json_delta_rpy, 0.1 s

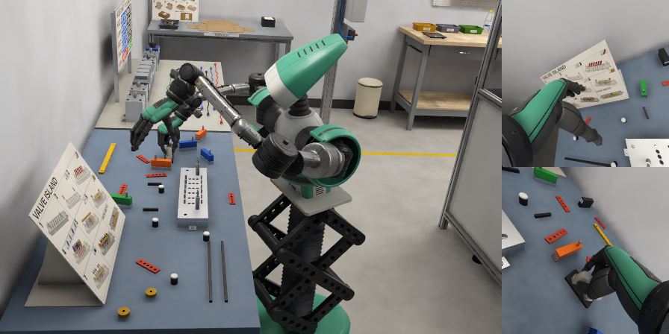R 390 -409 49, 0 2 -100, 100 8 1, 8, tips 15 30 124, 16 62 125, 6 44 73, -10 40 65, -21 39 59. L 569 54 302, 0 0 -100, -100 0 0, 96, tips 15 12 123, 21 -106 124, 4 -106 125, -13 -107 122, -28 -104 102. Base. Camera 925 1389 897, -40 -80 -44, -91 42 7

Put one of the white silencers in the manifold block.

{"right": {"position": {"x": 0.3, "y": -0.2, "z": 0.9}, "grip": 0.00, "middle": {"middle_x": 0.0, "middle_y": 0.1, "middle_z": -1.2}}}
